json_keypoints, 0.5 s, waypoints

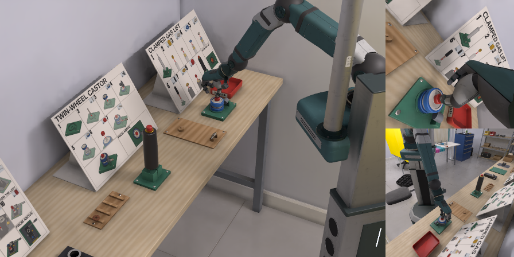R 651 314 84, 19 -11 -98, 74 67 7, 18, tips 14 24 124, 15 71 125, 6 43 74. Base. Camera -1291 923 1374, 78 -21 -59, -27 -96 -1
{"arm": {"points": [628.7, 327.4, 201.1, 637.0, 301.4, 82.8, 665.1, 326.6, 85.2], "thumb": [14.0, 24.1, 123.5], "index": [15.0, 70.6, 125.2], "middle": [6.1, 43.3, 74.1]}, "base": [0.0, 0.0, 0.000]}

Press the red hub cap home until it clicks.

{"arm": {"points": [628.9, 327.1, 210.8, 636.2, 300.2, 92.3, 666.2, 327.1, 95.0], "thumb": [16.2, 21.3, 124.4], "index": [14.7, 70.3, 125.1], "middle": [6.0, 43.5, 74.5]}}
